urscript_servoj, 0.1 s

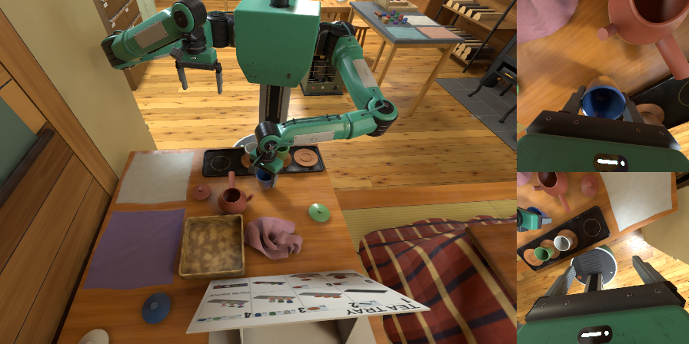R joints 89 44 -60 119 -76 115 -102, 461 -197 313, 0 0 -100, 0 -100 0, 110. L joints 76 22 -86 91 77 -89 39, 594 47 48, -1 1 -100, -50 -87 0, 65. Torso joints 527. Base. Camera 1134 102 725, -64 -10 -76, -17 98 2
servoj([1.5492, 0.7754, -1.0505, 2.0841, -1.3224, 2.0139, -1.7810]) # right
rq_move(0) # right
servoj([1.3287, 0.3887, -1.4960, 1.5914, 1.3461, -1.5621, 0.6757]) # left
rq_move(104) # left
set_torso([0.527])
set_base([0.000, 0.000, 0.0000])

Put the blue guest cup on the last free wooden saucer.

servoj([1.3355, 0.3902, -1.4895, 1.5960, 1.3533, -1.5716, 0.6772]) # left
rq_move(117) # left
